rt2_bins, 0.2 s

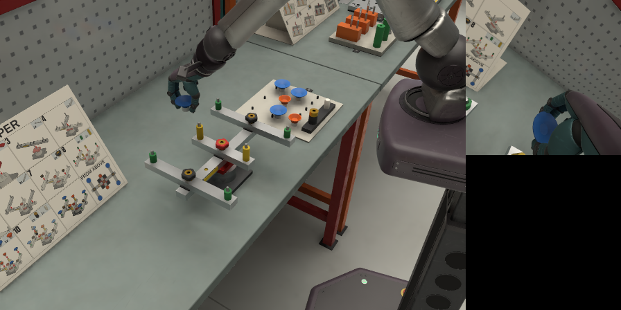R 640 37 197, -1 -1 -100, 96 -30 -1, 23, tips 15 24 123, 24 65 124, 6 59 125, -10 43 56, -22 42 50. Base. Camera 165 952 909, 27 -71 -65, -94 -35 0

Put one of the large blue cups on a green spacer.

0 138 163 127 128 128 141 235 128 128 128 128 128 128 128 128 128 128 128 128 128 128 128 128 128 128
